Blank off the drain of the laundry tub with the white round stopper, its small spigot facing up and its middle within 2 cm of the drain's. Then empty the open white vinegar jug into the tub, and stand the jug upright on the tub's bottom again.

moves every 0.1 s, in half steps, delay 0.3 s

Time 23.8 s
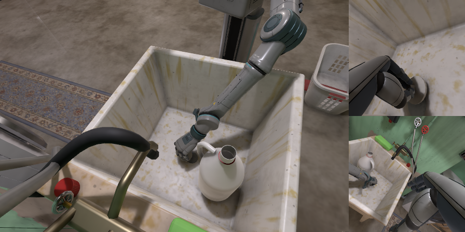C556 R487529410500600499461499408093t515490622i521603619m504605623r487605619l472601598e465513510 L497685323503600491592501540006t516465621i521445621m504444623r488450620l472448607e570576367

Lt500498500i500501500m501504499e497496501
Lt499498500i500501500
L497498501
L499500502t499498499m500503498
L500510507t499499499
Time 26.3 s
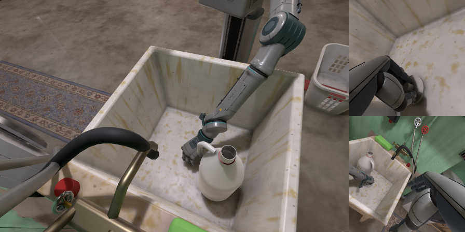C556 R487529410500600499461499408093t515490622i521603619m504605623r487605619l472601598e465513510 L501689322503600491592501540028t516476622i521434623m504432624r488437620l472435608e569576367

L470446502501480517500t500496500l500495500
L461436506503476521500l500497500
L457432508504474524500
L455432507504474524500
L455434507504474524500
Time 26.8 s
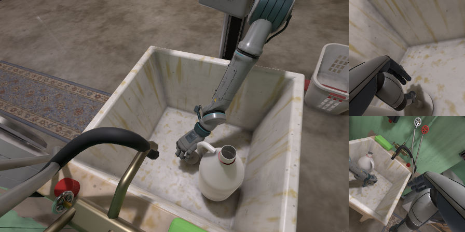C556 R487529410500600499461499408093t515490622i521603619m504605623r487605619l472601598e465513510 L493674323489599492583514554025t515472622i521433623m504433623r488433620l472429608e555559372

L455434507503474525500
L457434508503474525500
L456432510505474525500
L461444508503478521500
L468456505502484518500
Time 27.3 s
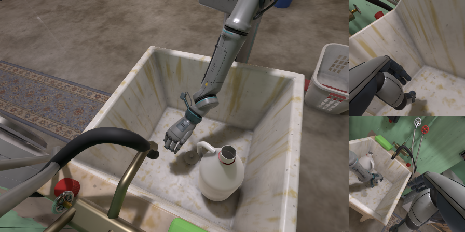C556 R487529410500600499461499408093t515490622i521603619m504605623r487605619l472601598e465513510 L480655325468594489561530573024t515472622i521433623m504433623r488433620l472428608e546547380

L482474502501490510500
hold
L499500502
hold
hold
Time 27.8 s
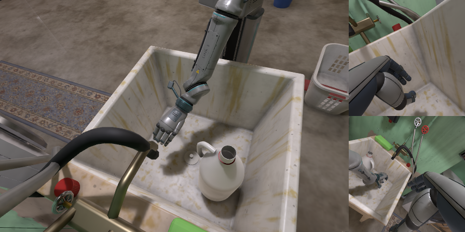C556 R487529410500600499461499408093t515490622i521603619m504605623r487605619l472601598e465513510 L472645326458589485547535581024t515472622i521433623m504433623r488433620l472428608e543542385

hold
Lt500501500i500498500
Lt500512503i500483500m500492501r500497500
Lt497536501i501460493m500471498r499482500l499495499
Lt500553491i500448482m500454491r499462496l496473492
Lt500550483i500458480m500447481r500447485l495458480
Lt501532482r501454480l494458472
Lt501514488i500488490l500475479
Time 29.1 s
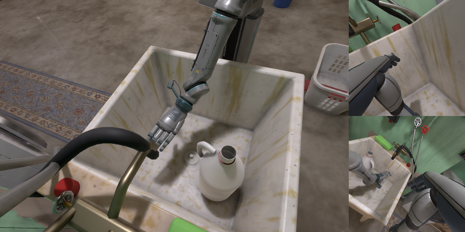C556 R487529410500600499461499408093t515490622i521603619m504605623r487605619l472601598e465513510 L472645326458589485547535581093t515537605i521369599m504369603r487368600l468378580e543542385

L542458487501478520500t500489507i500506504r500507505l501505504
L548454485500476522500t500495503i500505504m500506504r500505504l500502502
L550450485501474524500i500503502r500503502
L549452484501474524500t500500499
L549452484501474524500t500499499
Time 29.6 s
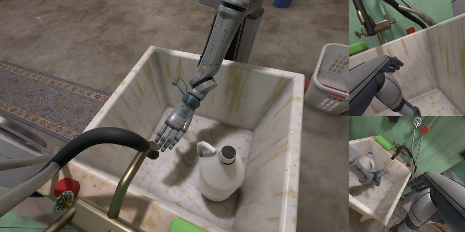C556 R487529410500600499461499408093t515490622i521603619m504605623r487605619l472601598e465513510 L481636323448583479528540587093t515522617i521385612m504383615r488382612l472389591e548535384

L551452483501474524500t499500500i500502500m500501500
L549452484502474523500t500501500i500500499m500499500
L549452484504474524500t500499501i500499500
L548454485501474524500t500499500i500499500m500499500
L548454485501474524500
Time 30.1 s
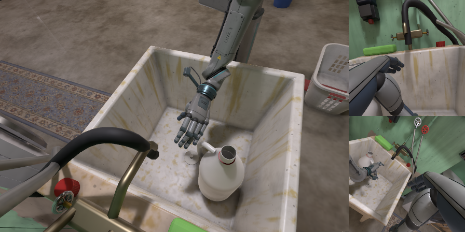C556 R487529410500600499461499408093t515490622i521603619m504605623r487605619l472601598e465513510 L494622318437569464495542591093t515521616i521388613m504386617r488384613l471389591e555526384

L546452484501476524500
L547454483501474524500
L549462484502474523500
L549478484502474523500
L547504483501474524500
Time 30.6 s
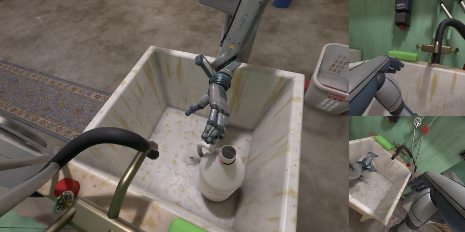C556 R487529410500600499461499408093t515490622i521603619m504605623r487605619l472601598e465513510 L507608313433555449464536586093t515520617i521387613m504384617r488384613l471389591e564519385

L546532477501474524500
L546558477501474524500
L547574478501474524500
L547578478501474524500
L543572478500474522500
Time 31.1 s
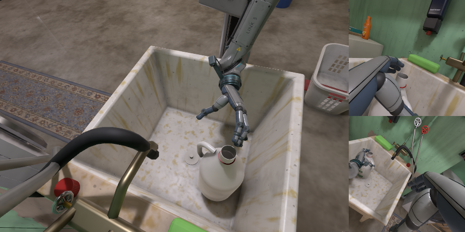C556 R487529410500600499461499408093t515490622i521603619m504605623r487605619l472601598e465513510 L521611308437540433437524574093t515520617i521387613m504384617r488384613l471389591e566525380

L537562483501478517500
L526544489501486513500
L512520496
L503504499
hold
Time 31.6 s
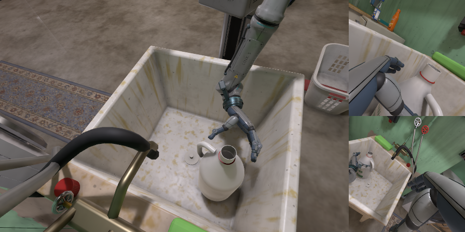C556 R487529410500600499461499408093t515490622i521603619m504605623r487605619l472601598e465513510 L532629302446530421420510559093t515520617i521387613m504384617r488384613l471389591e564541372

hold
hold
L494500484500498500500
L488500471
L482504465
L481508464
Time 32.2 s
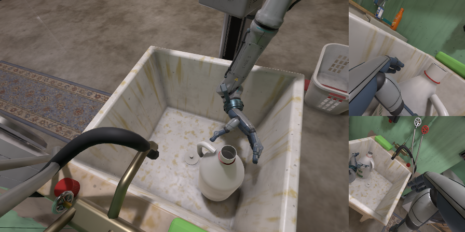C556 R487529410500600499461499408093t515490622i521603619m504605623r487605619l472601598e465513510 L532629302447530421419510558093t515520617i521387613m504384617r488384613l471389591e564542372

L480510465
L479512470
L482510476
L486506481
L492498490
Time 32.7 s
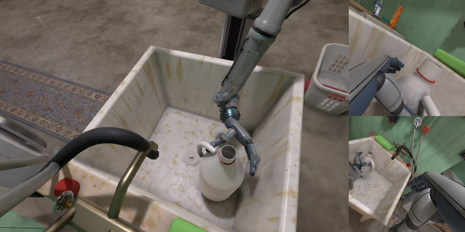C556 R487529410500600499461499408093t515490622i521603619m504605623r487605619l472601598e465513510 L527631292447529421419510558093t515520617i521387613m504384617r488384613l471389591e563548370

L498490496
L501492498
Lt500499500
hold
Li500505503m500506503r500506504l500505503
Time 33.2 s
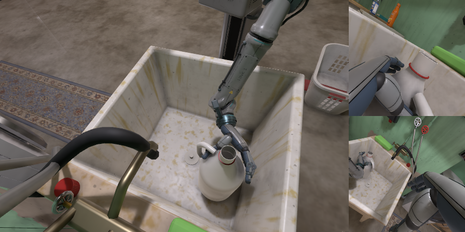C556 R487529410500600499461499408093t515490622i521603619m504605623r487605619l472601598e465513510 L525631289447530421419510558093t515520616i521387613m504384617r488384613l471389591e563549370

hold
Lt500501500i500505503m500506503r500507504l500505503
Li500505503m500504503r500508503l500505504
Li500505503m500504503r500507502
Li500505502m500504502l500504503
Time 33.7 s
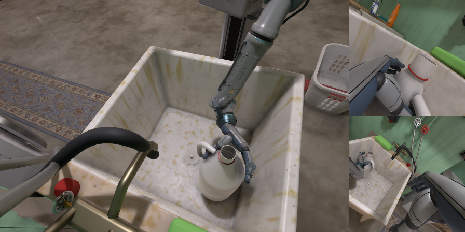C556 R487529410500600499461499408093t515490622i521603619m504605623r487605619l472601598e465513510 L525631289447530421419510558093t515520616i521391616m504390620r488390617l472394595e563549370

Li500505502m500506501r500506500l500504502
Lm500506500r500505500l500503502
Lm500505500r500505500l500501501
Li500502501m500505500r500505500
Li500504501m500506500r500505500l500501501
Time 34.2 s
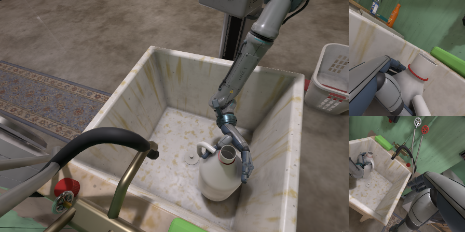C556 R487529410500600499461499408093t515490622i521603619m504605623r487605619l472601598e465513510 L525631289447530421419510558093t515521616i521398619m504397623r488399619l472400599e563549370

Li500504501m500505500r500505500l500503502
Li500503501m500505500r500505500
Li500498499m500505500r499500500l501500500
Lm500505500r500499500l500499500
Li500503501m500505500
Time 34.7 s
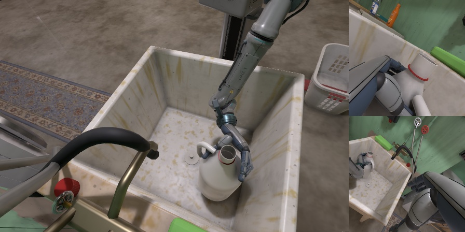C556 R487529410500600499461499408093t515490622i521603619m504605623r487605619l472601598e465513510 L525631289447530421419510558093t515521616i521403621m504405623r488406619l472402600e563549370

Lm500505500
Lm500505500
Li500505501m500505500
Li500505501m500505500
Lm500505500
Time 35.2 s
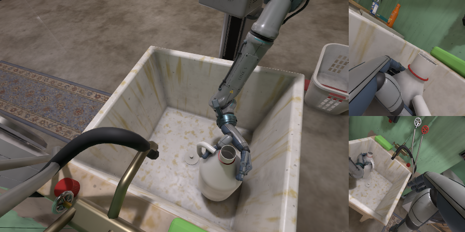C556 R487529410500600499461499408093t515490622i521603619m504605623r487605619l472601598e465513510 L525631289447530421419510558093t515521616i521405622m504413623r488405619l472401600e563549370

Li500507501m500499500
Li500507500m500499500
hold
Li500504500
Li500506500
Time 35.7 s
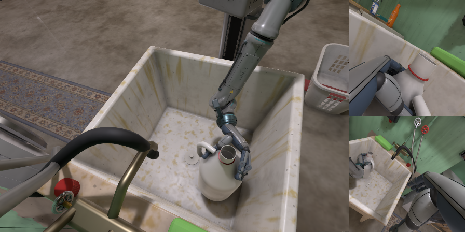C556 R487529410500600499461499408093t515490622i521603619m504605623r487605619l472601598e465513510 L525631289447530421419510558091t515521616i521416623m504415623r488405619l472401600e563549370

Li500507500
hold
Lt500499500i501500500
Lt500483505i500508499m500505499r500503500l500501500
Lt501465507i500518498m500510499r500505501l500502501
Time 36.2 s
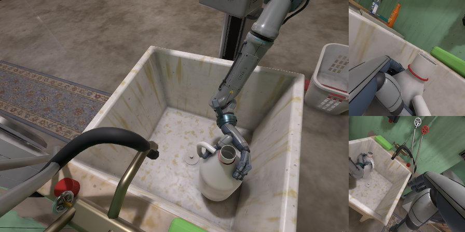C556 R487529410500600499461499408093t515490622i521603619m504605623r487605619l472601598e465513510 L525631289447530421419510558088t515521616i521422623m504415623r488405619l472401600e563549370

Lt503454504i499525495m500515497r500508501l500501500
Lt501461502i499524495m500515497r500510501l500496498
L500500500t498458499i499531491m500523495l500496498
L500494500t497454498i499531492
L501490498t496454498l500501500
L500488500r500508500
